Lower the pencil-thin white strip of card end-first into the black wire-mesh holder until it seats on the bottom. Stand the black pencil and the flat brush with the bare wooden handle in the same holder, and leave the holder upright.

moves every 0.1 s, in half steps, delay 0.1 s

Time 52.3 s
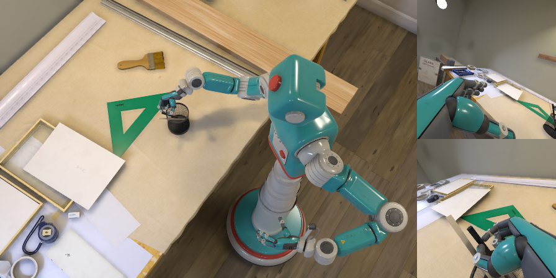C563 R463844448480556419408519535002t511520572i512536573m504529545r493527540l485527536e537839472 L544814341446524580584512553063t510508581i514431582m503430583r492430580l481431568e625806346

Rt500496500m500500502l500499502
Rm500500503r500500502l501499502
Rr500500502l501499502
Rm500500502
Rr500500501l500500501
Rr500500501
hold
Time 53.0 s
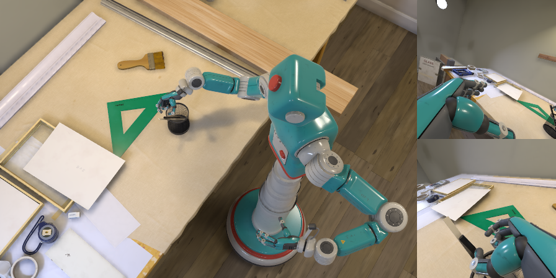C563 R463844448480556419408519535011t510515572i511545573m504528549r493527543l486525539e537839472 L544814341446524580584512553063t510508581i514431582m503430583r492430580l481431568e625806346

hold
R503492510500500498500
R504482523502504498500
R505470549506510499500
R502462573510516497500
R498462590513524493500
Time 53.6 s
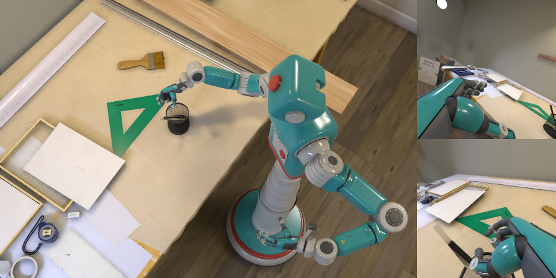C563 R463840455477558422411519540011t510515572i511545573m504528549r493527543l486525539e537837475 L544814341446524580584512553063t510508581i514431582m503430583r492430580l481431568e625806346

R495468598515528492500
R493476598517532492500
R490482593519534492500
R488488589521534492500
R488490587521534492500
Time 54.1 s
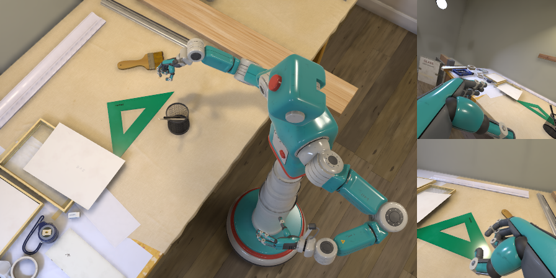C563 R460834481463571440426517565011t510515572i511545573m504528549r493527543l486525539e535830483 L544814341446524580584512553063t510508581i514431582m503430583r492430580l481431568e625806346

R487492585519534492500
R487496585519534492500
R487498583519534492500
R485500579521534492500
R483500577521534492500
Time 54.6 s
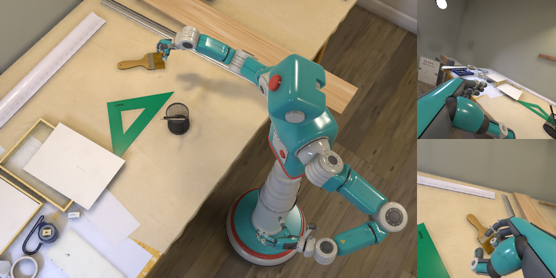C563 R456833504454582466451508587011t511515572i511545573m504528549r493527543l486526539e530822487 L544814341446524580584512553063t510508581i514431582m503430583r492430580l481431568e625806346

R483502577519532492500
R486502575519532492500
R487502567517530494500
R492502551513524495500
R496500532508516497500
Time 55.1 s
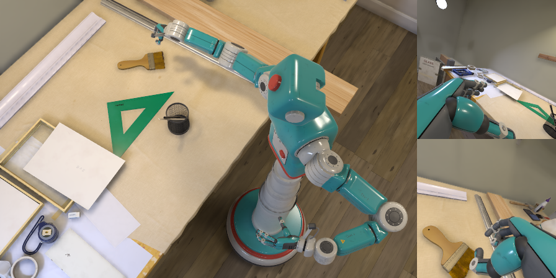C563 R451834523455589493477496597011t511516572i511545573m504528549r493527543l486526539e521813487 L544814341446524580584512553063t510508581i514431582m503430583r492430580l481431568e625806346

R500500514
hold
R504498500
hold
R502498498
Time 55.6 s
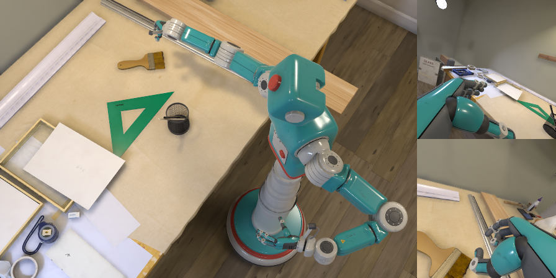C563 R451834527455590498482493598011t511516572i511545573m504528549r493527543l486526539e518810485 L544814341446524580584512553063t510508581i514431582m503430583r492430580l481431568e625806346

R502506498e498508498 L502508500e498508498
R502520498e496524496 L502522498e498520498
R502536498e494540495 L502536498e498534498
R502546498502500498500e495550493 L502548498e498542500
R502550498e495552493 L502550500e498546500
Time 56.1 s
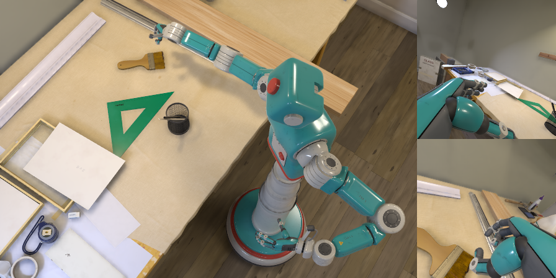C563 R451840526456590498482493598011t511516572i511545573m504528549r493527543l486526539e517815485 L544819341446524580584512553063t510508581i514431582m503430583r492430580l481431568e625810346

R504548500e496550496 L502548500e498544500
R504542500e496548496 L504544500e498542500
R502538498e496546496 L504540498e498540500
R502538498e496546498 L502538498e498540500
R504540500e498548498 L502540498e498540500
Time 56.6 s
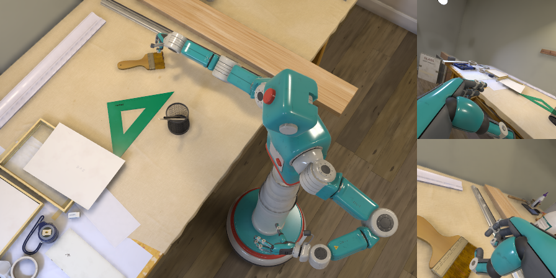C563 R451852526456590499482493598011t511516572i511545573m504528549r493527543l486526539e517828484 L544832341446524580584512553063t510508581i514431582m503430583r492430580l481431568e625822347

R504542500e496550496 L502542500e498542500
R502542498e496550496 L504544500e498542500
R502538498e494550495 L504540500e498542500
R504526500e494546495 L502528500e498538500
R504512500500500502500e494528495 L502514500e498522500
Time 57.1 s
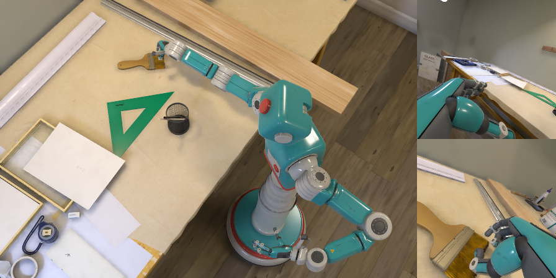C563 R451863526456590499482493598011t511515572i511545573m504528549r493527543l486526539e516841483 L544843341446524580584512553063t510508581i514431582m503430583r492430580l481431568e625833347

Le496508498
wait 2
R502500498
Rt500499502i499504502m500500502
Rt500490507i499515504m499505511r500500507l500500502
Rt500477508i500527503m498524526r498509524l500502514
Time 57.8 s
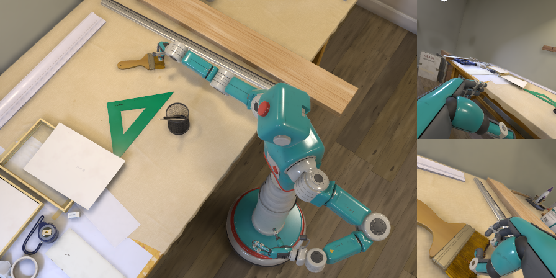C563 R451864527456590499482493598012t510515573i511546573m504528549r493527543l486526539e515844482 L544844341446524580584512553063t510508581i514431582m503430583r492430580l481431568e625835347

Rt500467500i503533497m499544524r497536532l497519529
Rt499470491i502526493m499552510r497556520l494547521
Ri503515493m500536498r499551502l493554502
Rt500492493m500518494r502526494l496539487
Rt500495496m500507496r502511494l500516487
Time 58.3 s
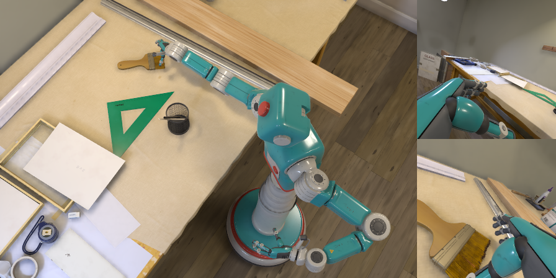C563 R451864527456590499482493598063t510481575i513585571m502581575r490577575l480567567e515845482 L544844341446524580584512553063t510508581i514431582m503430583r492430580l481431568e625835347

Ri500499501m500502499r501503498l501504496
R500502498500500498500t500500501
R498508498500500496500
R496518498499502492500
R494526497499502490500
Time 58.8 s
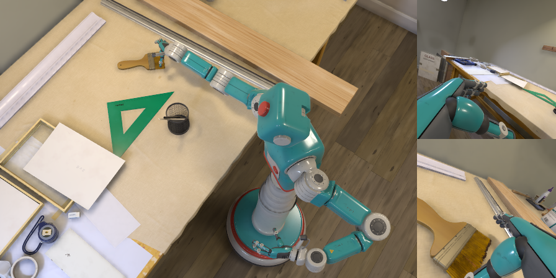C563 R450865526457590499482493598063t510476571i514586571m503586572r492586570l480582556e515844482 L544844341446524580584512553063t510508581i514431582m503430583r492430580l481431568e625835347

R496528498501500492500
R500526498500500496500
R502518498
R502510498
R502506500
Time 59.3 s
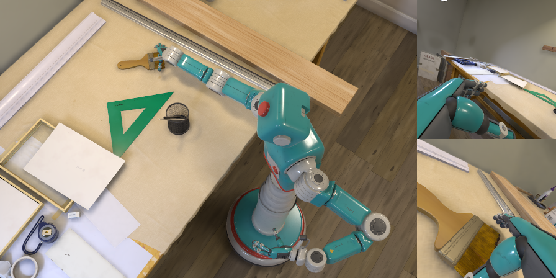C563 R449872526462592499482494598063t510476572i514585571m503586572r492586570l480582556e511842480 L544844341446524580584512553063t510508581i514431582m503430583r492430580l481431568e625835347

hold
hold
hold
hold
R504498498
R504496496
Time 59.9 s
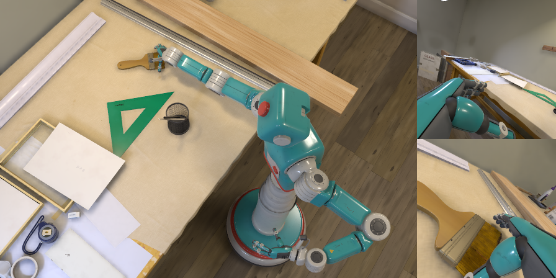C563 R449873526462593499483494598063t510476572i514585571m503586572r492586570l480582556e511842480 L544844341446524580584512553063t510508581i514431582m503430583r492430580l481431568e625835347

hold
hold
hold
Rt500504503i500493506m500492506r500492506l501493507
Rt500510507i500489508m500488508r500488508l501490510
Rt500511507i500488508m500488508r500488508l501490509
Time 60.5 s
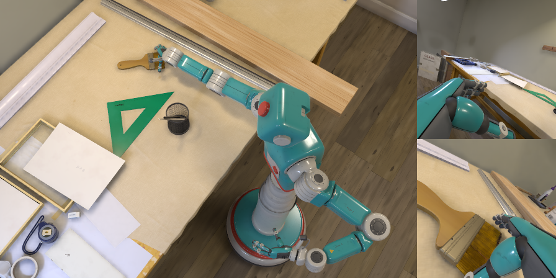C563 R449873526462593499483494598063t510478573i514582574m503582575r492583573l480578560e512842480 L544844341446524580584512553063t510508581i514431582m503430583r492430580l481431568e625835347

Ri500486507m500488506r500487506l501490507
Rt500505502i500487504m500488503r500488503
Rt499500500i500499500m500500499r499500500l500497502
Rt499504501i500498500m500502499r500498501
Rt500514504i500496501m500501499
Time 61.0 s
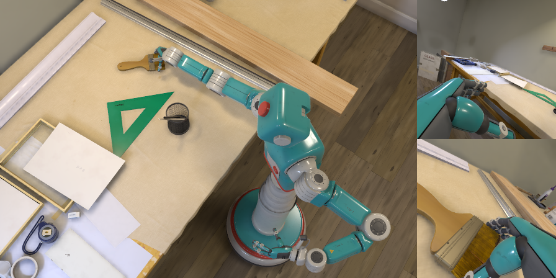C563 R449873526462592499483494598063t510484577i514570581m503571581r492571579l481567568e512842480 L544844341446524580584512553063t510508581i514431582m503430583r492430580l481431568e625835347

Rt501518505i500492502m500495501r500501500
Rt501514504i500491502r500499500
Rt499517504i499485505m500490503r500496501l501497502
Rt499518503m500489502r500496501
Rr500497501l500496502
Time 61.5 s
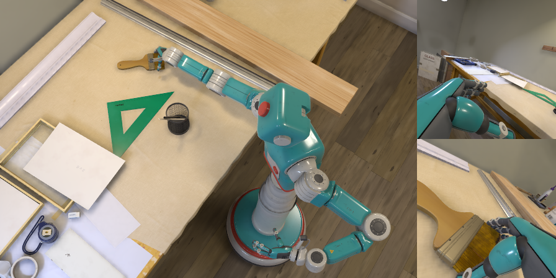C563 R449872526462592499483494598063t511488579i514571581m503572582r492572579l482566569e512842480 L544844341446524580584512553063t510508581i514431582m503430583r492430580l481431568e625835347

R504502498t498519503
R510504499498496500500i499490502m501489501r501496501
R521502494498488500500
R542502486498478498500
R562502483498470498500
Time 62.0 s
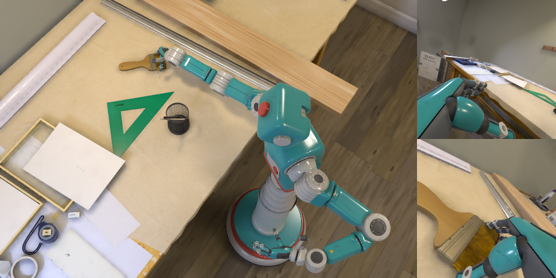C563 R452872525462592497477493597063t511490580i515567583m503572582r492572579l481563571e515845481 L544844341446524580584512553063t510508581i514431582m503430583r492430580l481431568e625835347

R572502482498464498500t497517503i498492502m501487502r501495501e577554513
R570502482498466500500
R554502486498474500500
R535500490500482498500
R519500496i498493502m501488501
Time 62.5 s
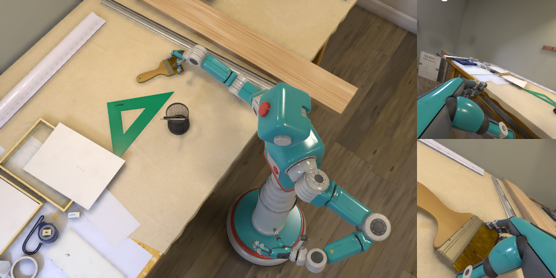C563 R467872520464592487452493588063t511489580i515567583m503572583r492572579l481563571e532857484 L544844341446524580584512553063t510508581i514431582m503430583r492430580l481431568e625836347

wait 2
Rt498516503i498495501m501489501
R502502500t498507502i499498501m500495501r500498501
Rt500499500i500501500m500501500r500501500
Rt500498499i500503499m500503498r500503498l500502499
Rt500496498i500505498m500504497r500503498l500504498
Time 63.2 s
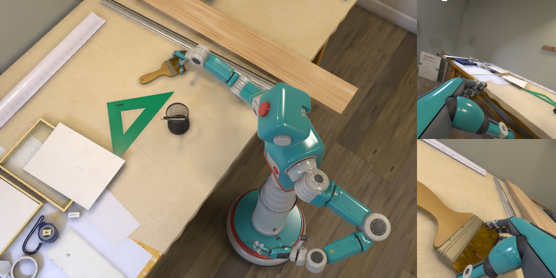C563 R468872520465593487450493586063t511487580i515568583m503574583r492573579l481563571e534858484 L544844341446524580584512553063t510508581i514431582m503430583r492430580l481431568e625836347

Rt500492495i499514491m500508493r500512491l500513491
Rt499488492i499520485m500513490l498518485
Rt499491492i499517485
Ri500508493r500505496
Rt499498497i500501500
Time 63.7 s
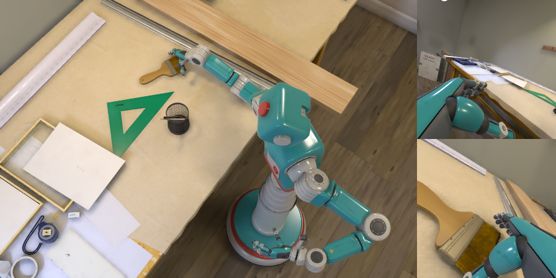C563 R468872520465593486450494586063t510476572i514588568m503587572r492586570l480579559e534858484 L544844341446524580584512553063t510508581i514431582m503430583r492430580l481431568e625836347

hold
Rl500502497
hold
Rt501500499
Rl499502497
hold
R502492500e496494496 L504492500e500492498
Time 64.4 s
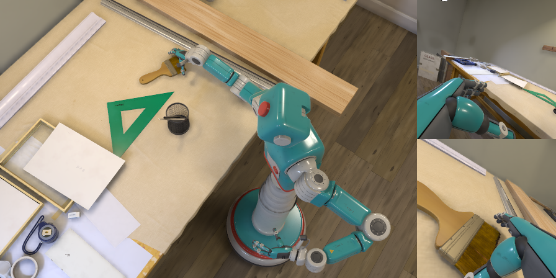C563 R468872520465593486450494586063t510475570i514587570m503588571r492588568l480581556e534858484 L544844341446524580584512553063t510508581i514431582m503430583r492430580l481431568e625836347

R502476500e493484491 L504478500e500478498
R502460498e489472489 L504462500e500466498
R502450498e489464491 L502450498e500458496
R502448500e489460491 L502448498e500456496
R502452500e489460491 L502452500e500456496
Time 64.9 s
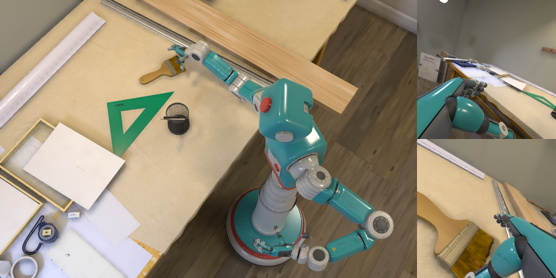C563 R468865520465593486450494586063t511475569i514587570m503588571r492588568l480582556e532853482 L544836341446524580584512553063t510508581i514431582m503430583r492430580l481431568e625829347

R502462500e491462489 L502462500e500460496
R502476500e493470487 L502478500e498470496
Re495486491
hold
hold
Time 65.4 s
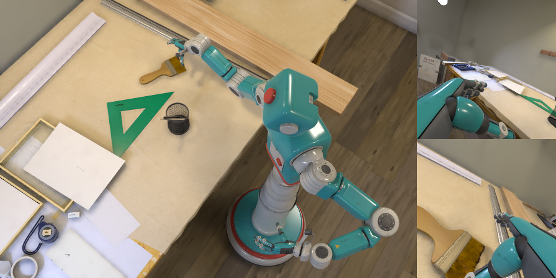C563 R468857520465593486450494586063t511475569i514587570m503588571r492588568l480583555e530845480 L544828341446524580584512553063t510508581i514431582m503430583r492430580l481431568e625821347

L502498500
hold
R494500495
R483504488500500498500
R462510478500500496500
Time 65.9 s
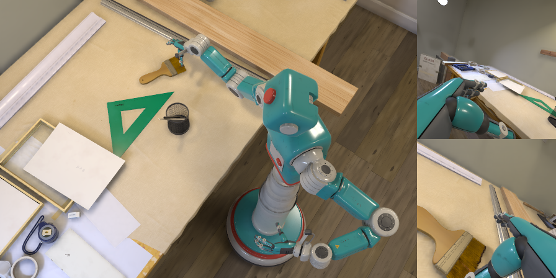C563 R467857519465593486450494586063t511475569i514587570m503588571r492588568l480583555e530845480 L544828341446524580584512553063t510508581i514431582m503430583r492430580l481431568e625821347

R437522465499500492500
R434528462499500492500
R447530470501500492500
R468524480
R487510492
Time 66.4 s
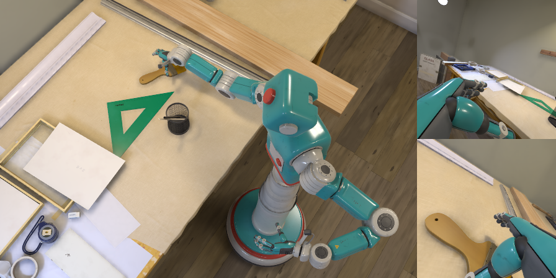C563 R453864512472595486450497586063t511475569i514587570m503588571r492588568l480583555e520841476 L544828341446524580584512553063t510508581i514431582m503430583r492430580l481431568e625821347

hold
R504498500
hold
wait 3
R500500500
hold
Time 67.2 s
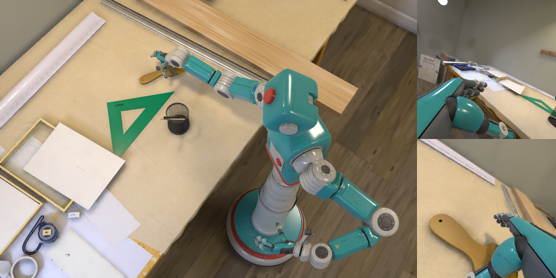C563 R452865511472595486450497586063t511475569i514587570m503588571r492588568l480583555e518840476 L544828341446524580584512553063t510508581i514431582m503430583r492430580l481431568e625821347

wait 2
Rt499500501i500499501
Rt500503504i500495504m500497502r500494504l500500501
Rt501508508i501489509m501492507r499472508l501487511
Rt501513510i502488509m501486510r500445494l504461513
Rt501513508i502488507m501485509r501449476l506447494
Rt499510504i501491504r504469470l505458474
